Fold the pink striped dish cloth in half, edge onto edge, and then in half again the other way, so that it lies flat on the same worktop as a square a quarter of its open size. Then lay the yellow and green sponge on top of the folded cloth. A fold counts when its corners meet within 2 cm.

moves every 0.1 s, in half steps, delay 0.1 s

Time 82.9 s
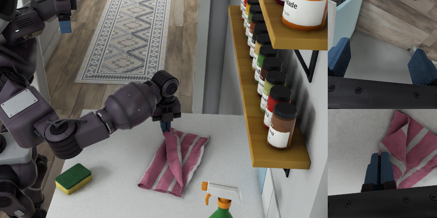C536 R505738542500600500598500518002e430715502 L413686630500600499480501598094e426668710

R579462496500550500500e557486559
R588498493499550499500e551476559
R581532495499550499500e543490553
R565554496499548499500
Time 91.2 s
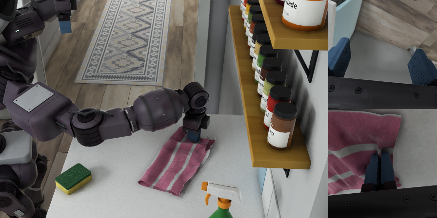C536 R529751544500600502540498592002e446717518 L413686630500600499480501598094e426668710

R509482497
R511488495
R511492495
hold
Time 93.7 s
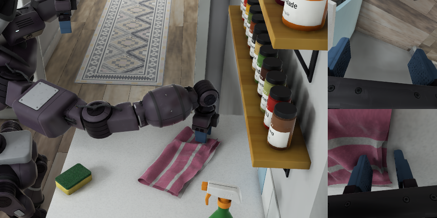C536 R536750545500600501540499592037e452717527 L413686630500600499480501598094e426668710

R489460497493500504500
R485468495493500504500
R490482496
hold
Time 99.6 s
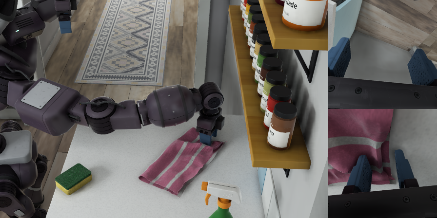C536 R541750543502600503547497588039e454716532 L413686630500600499480501598094e426668710

R491460503490502504500
R487468501491502505500
R490484501
R497496503499500501500
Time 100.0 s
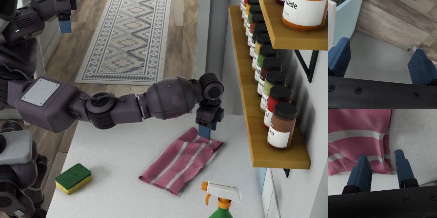C536 R539743543498600497548503588039e455712534 L413686630500600499480501598094e426668710

hold
hold
R493498487501500499473
R485498470501502499500
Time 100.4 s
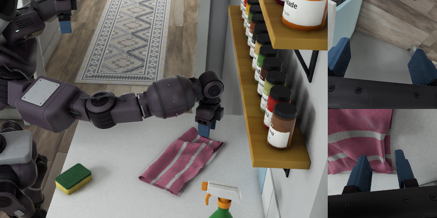C536 R539742543498600496548504588039e455712534 L413686630500600499480501598094e426668710

R480498453501502499500
R477496450503502497500
R476496449504502499500
R474500447504502499500
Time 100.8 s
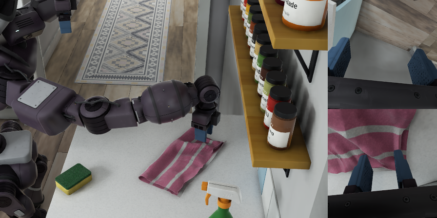C536 R535742535499600498549502587029e450712526 L413686630500600499480501598094e426668710

R477510453504502499500
R482520461
R491524479501502499500
R497524491501502499500
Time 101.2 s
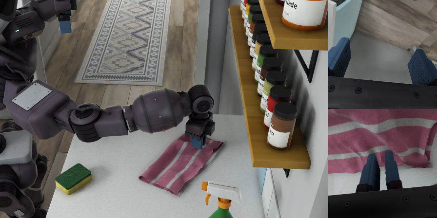C536 R530743525500600500550499587012e445713517 L413686630500600499480501598094e426668710

R499516499501502499500
hold
R500500500
hold
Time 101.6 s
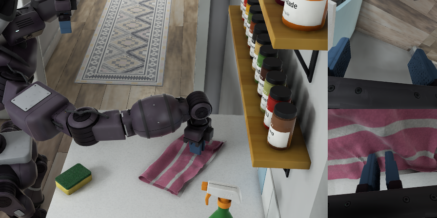C536 R530747524501600501551498586012e443714515 L413686630500600499480501598094e426668710

R501498501500500500521
R503480503499500501500
R504462510
R513454534499500501500
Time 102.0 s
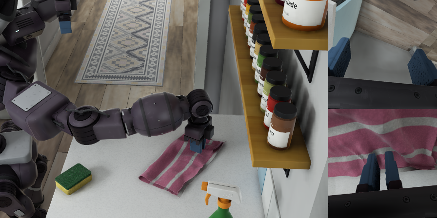C536 R530744524501600501551499586012e444713516 L413686630500600499480501598094e426668710

R523460556497502503500
R531472570
R532484571497500503500
R527510560497500503500
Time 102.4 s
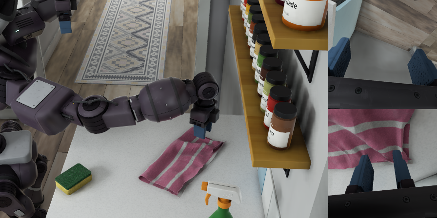C536 R535736537499600499552501585033e450710526 L413686630500600499480501598094e426668710

R520532544496502501500
R511542523496502501500
R504536507
R500518500
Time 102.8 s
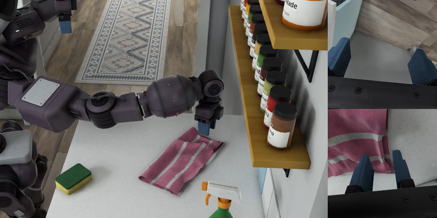C536 R539743545497600496552504585033e455712534 L413686630500600499480501598094e426668710

R499504499500500500500
R500500500
hold
R501504499
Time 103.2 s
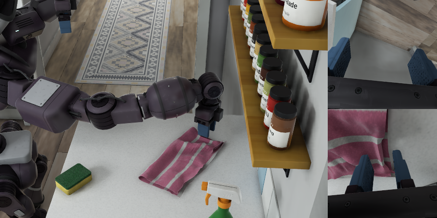C536 R539744545497600496552505585033e455713534 L413686630500600499480501598094e426668710

R500510500
R499520499
R499524499
R500524497
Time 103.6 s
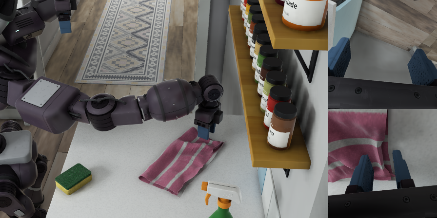C536 R539747544497600496552505585033e455714533 L413686630500600499480501598094e426668710

R500522500
R500520500
R500518500
R500518500
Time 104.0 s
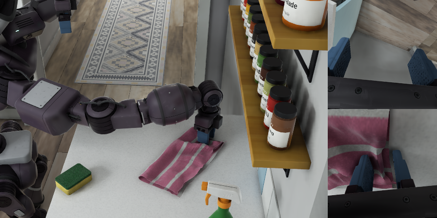C536 R539752544498600496553505585033e454716532 L413686630500600499480501598094e426668710

R500518500
hold
hold
hold
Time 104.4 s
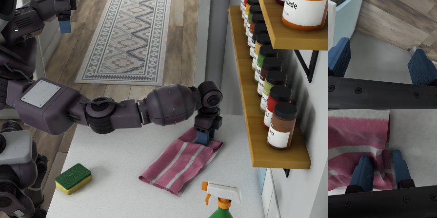C536 R539752544498600496552505585033e454717533 L412686630500600499480501598094e426668711

R503516500
R501514499500500500492
R500512497
R497512494500500500483
R496512490
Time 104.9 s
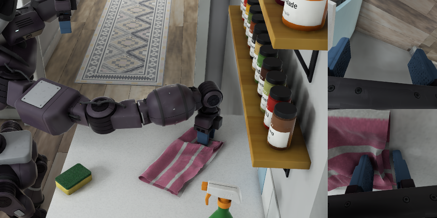C536 R539752544497600496552505585031e455717533 L413686630500600499480501598094e426669711

R496512493500500500490
R497512494500500500492
R497512491500500500493
R496512490
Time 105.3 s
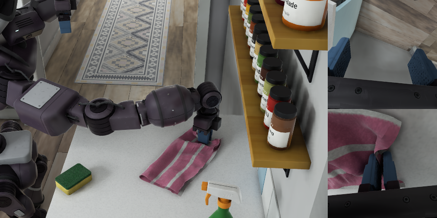C536 R537752543497600496552505585006e454717531 L412686630500600499480501598094e426669710

R496514490
R496514490
hold
hold
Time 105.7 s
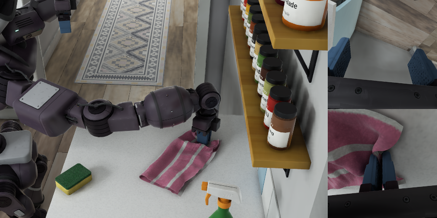C536 R537752541497600496552504585005e453717529 L412686630500600499480501598094e426668710

hold
hold
R500488494
R496474490
R496464490500500500495
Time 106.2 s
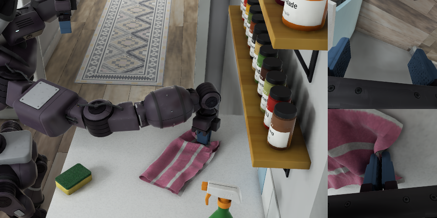C536 R537750541497600496552505585004e453717529 L413686630500600499480501598094e426669710

R494464494
R497480497
hold
hold
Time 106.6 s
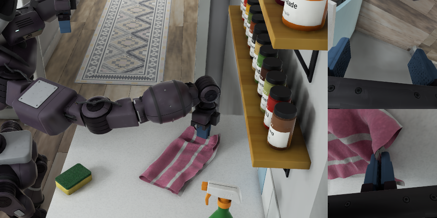C536 R536744539497600496552505585003e452713528 L412686630500600499480501598094e426668710

hold
hold
hold
hold
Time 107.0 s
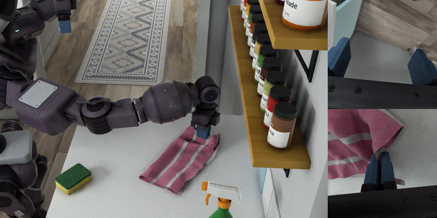C536 R536744539497600496552505585003e452713528 L412686630500600499480501598094e426668710

hold
hold
R496480496501500499500
R492460491504500496500
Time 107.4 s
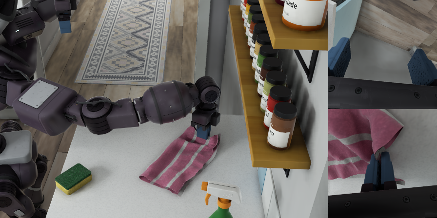C536 R536744539497600496552505585003e452713528 L413686630500600499480501598094e426668710

R482438481510500493500
R474428473514498492500
R464430457519498491500
R457440447521498488500
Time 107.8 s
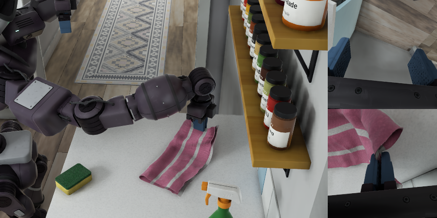C536 R532730534502600504552495586002e448709523 L413686630500600499480501598094e426668710

R451454434521498488500
R448468428520498489500
R445486428520498489500
R445502428521500488500
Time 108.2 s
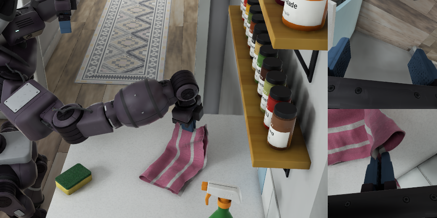C536 R521721520511598519549478584002e436706508 L413686630500600499480501598094e426668710

R446522427521498488500
R449536432521498488500
R459548445519498488500
R468552455517498489500
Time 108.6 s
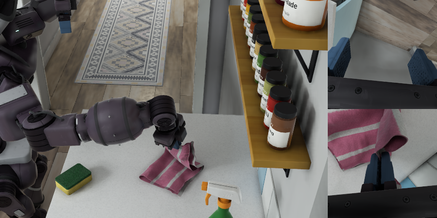C536 R510727505520592534546461580002e417702495 L413686630500600499480501598094e426668710

R477550467513500493500
R484540477
R492522488
hold
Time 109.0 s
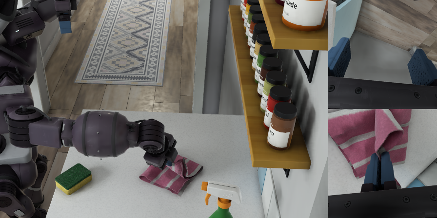C536 R505736498524588540544453577002e408696491 L413686630500600499480501598094e426668710

hold
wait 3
R501502501
hold
R501500501501500499500
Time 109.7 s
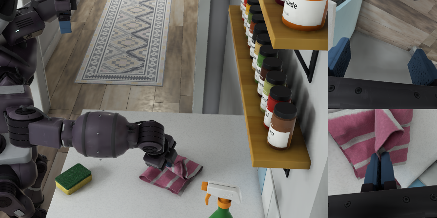C536 R505737498523588540544453577002e407696491 L413686630500600499480501598094e426668710

hold
hold
R505486509496500504500
R514470520490500507500
R522456532484500510500
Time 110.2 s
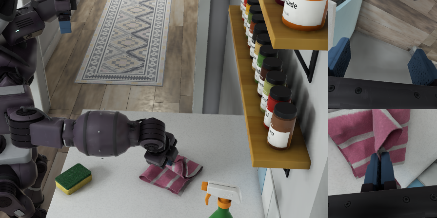C536 R506735500522590538545456578002e408697492 L413686630500600499480501598094e426668710

R529450539480502511500
R536452546479502512500
R540462553479502512500e578524544
R544476558479502512500
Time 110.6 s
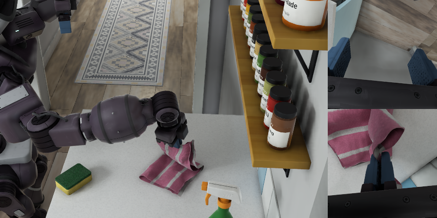C536 R513725509514596525548471583002e420704496 L413686630500600499480501598094e426668710

R545486559479502512500
R544500560478502515500
R541510555477502514500
R533516543481502509500
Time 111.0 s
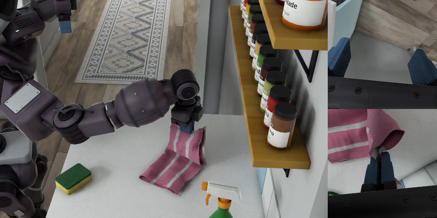C536 R522722522505599509551490585002e436706509 L413686630500600499480501598094e426668710

R521514527487502507500
R501504501499500501500
R486492480509498495500
R471490456516500490500
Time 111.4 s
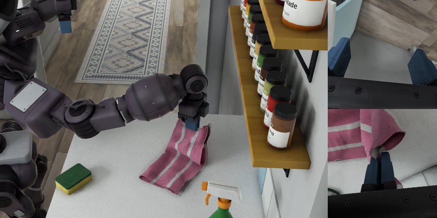C536 R525724525502600503552497585002e443707516 L413686630500600499480501598094e426668710

R462492445521500488500
R459502442523498486500
R457512444523498486500
R460524447523498486500
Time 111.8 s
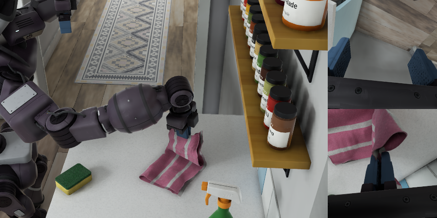C536 R517724514511598518550479584002e431706504 L413686630500600499480501598094e426668710

R464532451523498486500
R470540460523498486500
R475546465523498486500
R482542473519500491500
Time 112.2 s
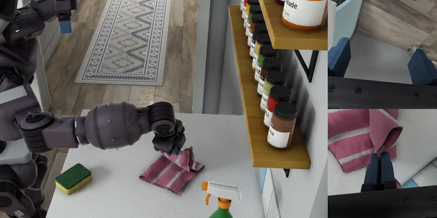C536 R510731504520592534546460579002e416702494 L413686630500600499480501598094e426668710

R488532481511500495500
R493520490
R497506497
hold
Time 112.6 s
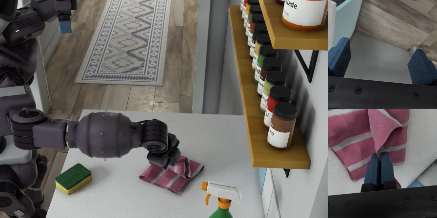C536 R507737500524588541545453576002e410698492 L413686630500600499480501598094e426669710

hold
hold
R497518494
R493534487
R490544484
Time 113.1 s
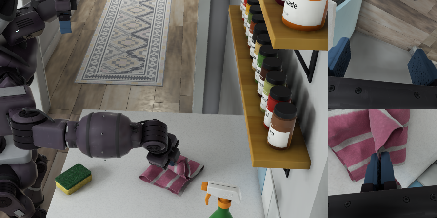C536 R507739500523588540545453576002e409698492 L413686630500600499480501598094e426668710

R490542484501502499500
R493536487
R495524491500500500533
R496510496500500500500
